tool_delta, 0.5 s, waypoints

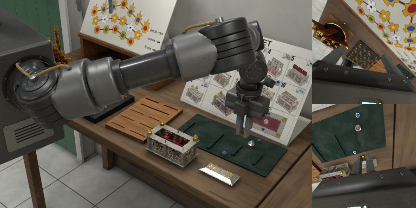R 252 682 962, 0 100 0, 76 0 -64, 12. L -221 500 1483, 0 100 0, 98 0 -20, 110. Base. Camera 788, 0 52 85, 100 -1 0

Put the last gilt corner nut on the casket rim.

R442452500500500377488 L500500500 B500500500
